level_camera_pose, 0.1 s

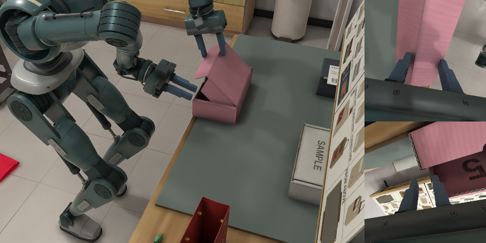R 25 755 970, 90 24 -37, 40 -8 91, 26. L 95 701 1095, 28 95 -10, -90 30 32, 51. Base. Camera 851, 0 67 75, 100 0 0
R506689493590524463540492591026 L524675524528595490410530532051 B500500500

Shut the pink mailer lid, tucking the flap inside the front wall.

R505688485586530458546491588066 L524676524528595490410530532050
